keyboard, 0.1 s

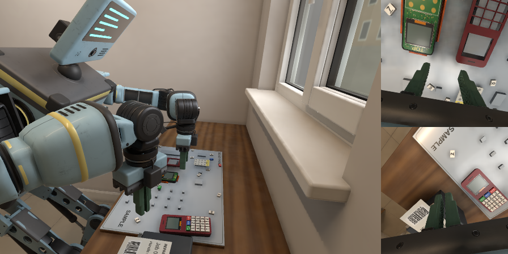R -94 345 405, 0 100 0, 60 0 80, 6. L -6 406 730, 0 100 0, 13 0 99, 51. Base. Camera 460, 2 34 94, 100 -4 0

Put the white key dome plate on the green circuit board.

R> z2 L> d19 r1 w18 z5
